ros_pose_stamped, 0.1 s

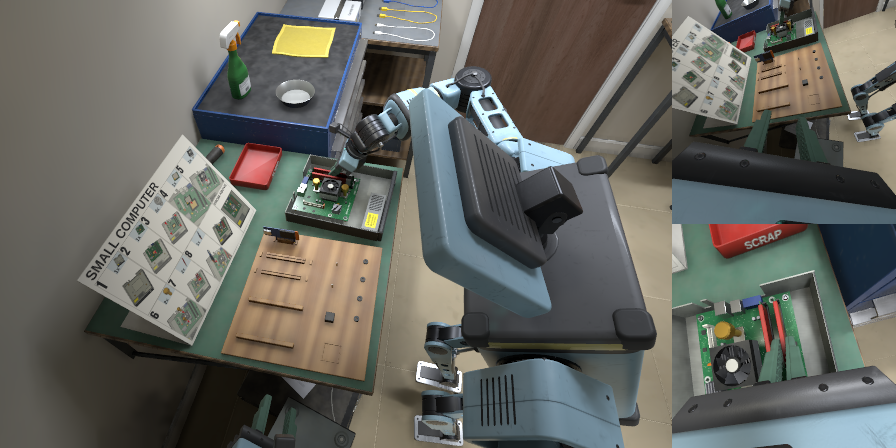R 530 -389 52, 51 -3 -86, -6 -100 -1, 7. L 476 319 246, 15 -80 -58, -87 17 -46, 36. Base. Camera 366 412 911, 11 -57 -81, -98 -20 0
right_pose: {position: {x: 0.5302, y: -0.3891, z: 0.0516}, orientation: {x: 0.964, y: -0.031, z: 0.262, w: 0.005}}
right_gripper: {position: 0.0072}
left_pose: {position: {x: 0.4761, y: 0.3186, z: 0.2459}, orientation: {x: 0.487, y: -0.745, z: 0.422, w: 0.173}}
left_gripper: {position: 0.0357}
base: {forward: 0.0000, left: 0.0000, turn_left: 0.000}

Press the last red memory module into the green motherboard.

right_pose: {position: {x: 0.5304, y: -0.3891, z: 0.0516}, orientation: {x: 0.964, y: -0.031, z: 0.262, w: 0.005}}
right_gripper: {position: 0.0197}
left_pose: {position: {x: 0.4761, y: 0.3186, z: 0.2458}, orientation: {x: 0.487, y: -0.745, z: 0.422, w: 0.173}}
base: {forward: 0.0000, left: -0.0001, turn_left: 0.000}
